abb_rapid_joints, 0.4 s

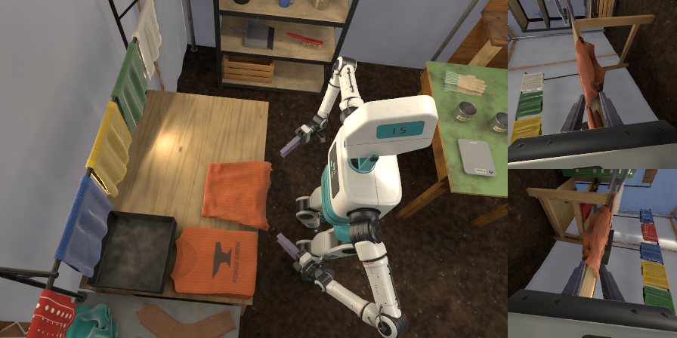R joints 59 90 -137 116 -125 -52 -105, 294 -261 830, 71 68 -21, 15 15 98, 35. L joints -51 63 -11 123 -160 -23 -83, 304 179 827, 67 -71 -21, -14 16 -98, 36. Torso joints 350. Base. Camera 487 595 2304, -3 -46 -89, -100 -5 6
T_ROB_R: MoveAbsJ [59.2,90.0,-137.4,116.5,-124.7,-52.2,-104.6], vmax, fine, tool0;
T_ROB_R: g_MoveTo 34.7;
T_ROB_L: MoveAbsJ [-50.7,63.0,-11.3,122.9,-159.6,-23.2,-82.8], vmax, fine, tool0;
T_ROB_L: g_MoveTo 35.6;
Set_torso [350.2];
Set_base [0.0,0.0,0.0];

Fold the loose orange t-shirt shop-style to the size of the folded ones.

T_ROB_R: MoveAbsJ [58.0,86.6,-137.8,114.3,-122.5,-55.4,-106.2], vmax, fine, tool0;
T_ROB_R: g_MoveTo 39.7;
T_ROB_L: MoveAbsJ [-46.9,61.2,-14.7,120.6,-160.6,-24.2,-82.6], vmax, fine, tool0;
T_ROB_L: g_MoveTo 41.7;
